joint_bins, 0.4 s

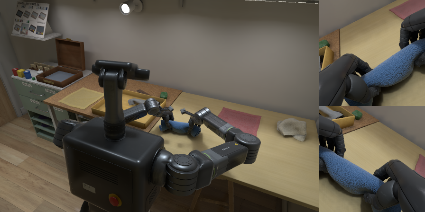R joints 85 33 -89 83 64 -44 49, 623 -75 781, -5 27 -96, 97 25 2, 11, tips 15 30 125, 21 56 126, 4 56 125, -13 51 122, -28 51 110. L joints 60 21 -54 89 33 -71 55, 609 38 781, 1 -27 -96, -100 2 -1, 12, tips 17 -32 124, 21 -60 126, 4 -58 126, -13 -54 122, -27 -55 109. Torso joints 198. Base. Camera -379 -358 1602, 76 36 -54, 43 -90 -1

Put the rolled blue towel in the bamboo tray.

132 129 130 131 130 121 131 1 128 125 129 128 129 129 128 128 129 128 126 128 128 127 128 135 130 126 129 135 125 128 0 128 128 128 128 128 128 128 128 128 128 128 128 128 128 128 129 128 128 128
